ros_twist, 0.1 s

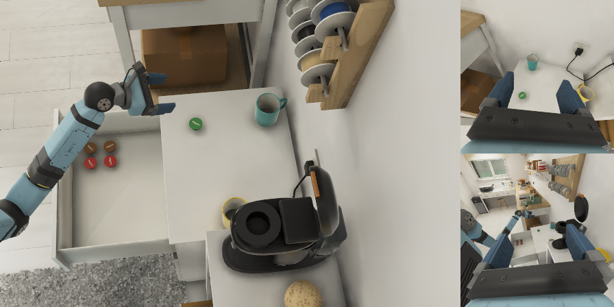R 398 -59 719, 22 97 -7, 97 -22 12, 94. L 489 699 355, 91 20 -37, 18 -98 -8, 77. Camera 525 -19 1515, 9 41 -91, 99 -12 4

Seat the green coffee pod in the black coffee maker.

right_twist: {linear: {x: 0.000, y: 0.001, z: 0.000}, angular: {x: 0.00, y: 0.00, z: 0.00}}
right_gripper: {position: 0.094}
left_twist: {linear: {x: 0.051, y: 0.068, z: -0.236}, angular: {x: -0.09, y: 0.12, z: 0.27}}
left_gripper: {position: 0.077}
